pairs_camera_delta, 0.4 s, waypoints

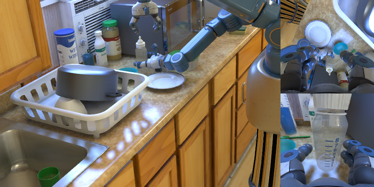R 15 -159 2009, -76 -8 65, 62 -38 68, 66, tips 0 -45 116, 15 44 117, -15 44 117. L 26 -276 1734, 8 90 43, -98 14 -11, 56, tips 0 40 116, 15 -39 117, -15 -39 117. Camera 771, -8 -90 -43

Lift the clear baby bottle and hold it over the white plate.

R: position x=+0 y=+0 z=+0 grip=-14 thumb thumb_x=+0 thumb_y=+8 thumb_z=+0 index index_x=+0 index_y=-8 index_z=+0 middle middle_x=+0 middle_y=-8 middle_z=+0 | L: position x=+0 y=+0 z=+0 grip=+1 thumb thumb_x=+0 thumb_y=+0 thumb_z=+0 index index_x=+0 index_y=+0 index_z=+0 middle middle_x=+0 middle_y=+0 middle_z=+0
